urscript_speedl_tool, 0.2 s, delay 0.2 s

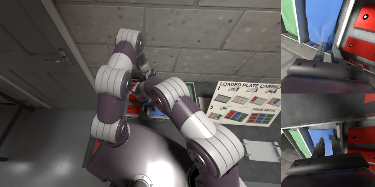R 78 731 320, 38 93 -2, -92 38 7, 26. L 86 732 517, 39 92 -2, -92 39 7, 26. Base. Camera 819, 0 86 51, 100 0 0

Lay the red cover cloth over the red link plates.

speedl(in_tool([0.002, 0.000, -0.083, -0.30, -0.01, -0.01]), a=5) # right
rq_move(144) # right
speedl(in_tool([0.002, 0.003, -0.084, -0.28, -0.01, 0.00]), a=5) # left
rq_move(144) # left
set_base([0.000, 0.000, 0.00])
